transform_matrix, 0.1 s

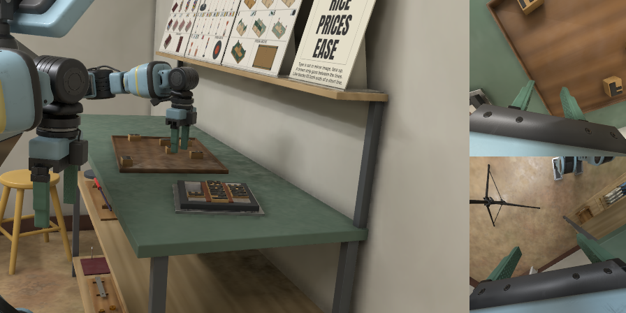R 380 -305 117, 0 0 -100, 0 100 0, 110. L 469 460 72, 0 0 -100, 33 95 0, 52. Base. Camera 686 -1119 410, -3 98 -22, 100 5 8
right matrix: -1.000 0.000 -0.001 0.380 0.000 1.000 0.001 -0.305 0.001 0.001 -1.000 0.117; gripper: 0.110
left matrix: -0.945 0.327 -0.002 0.469 0.327 0.945 0.001 0.460 0.002 0.000 -1.000 0.072; gripper: 0.052
base: 0.000 0.000 0.000

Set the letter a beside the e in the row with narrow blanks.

right matrix: -1.000 0.000 0.000 0.380 0.000 1.000 0.000 -0.305 0.000 0.000 -1.000 0.118
left matrix: -0.991 0.133 -0.001 0.451 0.133 0.991 0.011 0.524 0.003 0.011 -1.000 0.071
